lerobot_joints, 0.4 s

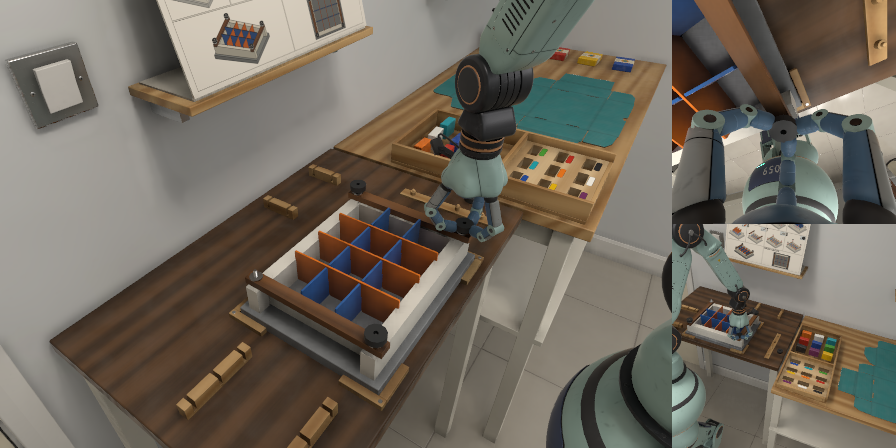R joints 29 12 133 7 28 112, 286 -166 79, 0 -1 -100, -83 -55 0, 21, tips 0 -19 131, 13 14 131, -11 13 131. Torso joints 279. Base. Camera 115 436 554, 46 -65 -61, -82 -57 -2
{"j1.pos": 28.6, "j2.pos": 11.8, "j3.pos": 133.4, "j4.pos": 7.0, "j5.pos": 28.0, "j6.pos": 111.8, "grip.pos": 15, "thumb_x.pos": 0.0, "thumb_y.pos": -19.5, "thumb_z.pos": 130.8, "index_x.pos": 12.7, "index_y.pos": 14.0, "index_z.pos": 130.6, "middle_x.pos": -11.2, "middle_y.pos": 12.8, "middle_z.pos": 130.7, "t1.pos": 278.7, "forward.pos": 0.0, "left.pos": 0.0, "turn_left.pos": 0.0}

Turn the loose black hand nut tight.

{"j1.pos": 28.4, "j2.pos": 11.7, "j3.pos": 133.3, "j4.pos": 7.0, "j5.pos": 28.2, "j6.pos": 116.5, "grip.pos": 4, "thumb_x.pos": 0.0, "thumb_y.pos": -3.9, "thumb_z.pos": 120.9, "index_x.pos": -9.2, "index_y.pos": 2.4, "index_z.pos": 112.9, "middle_x.pos": 4.7, "middle_y.pos": -9.2, "middle_z.pos": 110.7, "t1.pos": 278.8, "forward.pos": 0.2, "left.pos": 0.0, "turn_left.pos": 0.0}
